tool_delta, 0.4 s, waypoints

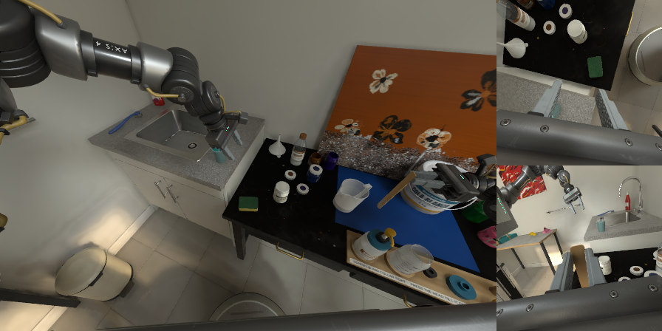R 515 395 329, -98 2 19, 19 0 98, 21. L -47 377 442, 33 93 16, -39 29 -87, 55. Base. Head -3 46. Camera 747, 0 72 69, 100 0 0

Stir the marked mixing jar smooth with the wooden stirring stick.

R501501501500500500493 L499500500500500500500 B541505633
